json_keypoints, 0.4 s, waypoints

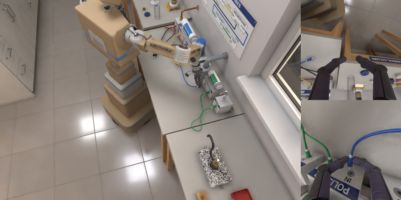R 254 -637 49, -11 -38 -92, 44 81 -39, 7, tips 0 -13 144, 0 11 145. L 317 243 125, 31 -4 -95, 25 97 4, 24, tips 0 21 146, 0 -19 146. Base. Camera -566 -1098 1328, 32 42 -85, 73 -69 -6
{"right": {"points": [266.8, -591.3, 158.7, 247.9, -648.4, 54.0, 259.7, -626.3, 43.4], "thumb": [0.0, -12.8, 144.2], "index": [0.0, 11.0, 144.7]}, "left": {"points": [279.3, 247.4, 239.1, 322.6, 263.6, 126.3, 311.5, 221.6, 124.3], "thumb": [0.0, 20.8, 145.7], "index": [0.0, -19.4, 146.2]}, "base": [0.0, 0.0, 0.000]}

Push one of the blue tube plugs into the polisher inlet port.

{"right": {"points": [269.5, -592.1, 158.9, 252.4, -646.3, 52.7, 261.1, -630.0, 44.9], "thumb": [0.0, 18.8, 124.4], "index": [0.0, -32.9, 110.0]}, "left": {"points": [279.1, 247.3, 239.0, 322.4, 263.8, 126.2, 311.2, 221.3, 124.2], "thumb": [0.0, 21.0, 145.8], "index": [0.0, -19.7, 146.3]}, "base": [0.1, 0.1, 0.001]}
